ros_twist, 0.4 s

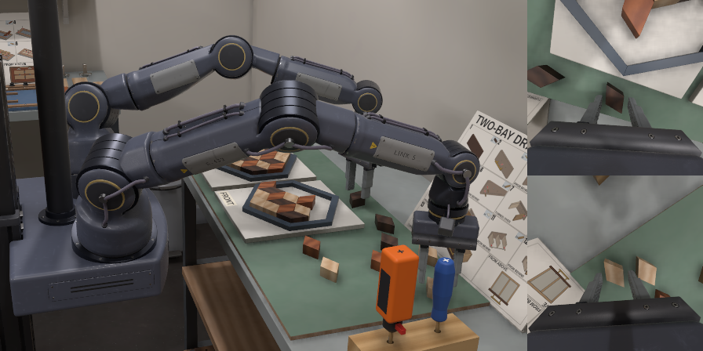R 613 -405 48, 0 0 -100, -88 48 0, 46. L 648 10 47, -1 0 -100, -25 97 1, 46. Base. Camera -65 -1374 707, 30 87 -38, 95 -32 3

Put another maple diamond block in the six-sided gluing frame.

right_twist: {linear: {x: 0.000, y: 0.000, z: 0.000}, angular: {x: 0.00, y: 0.00, z: 0.00}}
right_gripper: {position: 0.046}
left_twist: {linear: {x: 0.002, y: -0.001, z: -0.020}, angular: {x: -0.01, y: -0.02, z: 0.02}}
left_gripper: {position: 0.043}
cmd_vel: {linear: {x: 0.000, y: 0.000}, angular: {z: 0.000}}
